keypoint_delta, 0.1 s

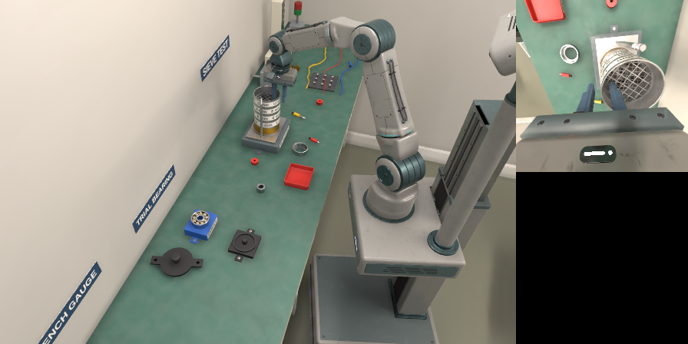R 73 924 1288, 0 100 1, -94 0 33, 26. Base. Camera 1927, 0 71 70, 100 1 0

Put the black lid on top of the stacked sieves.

R500490500 B500500500
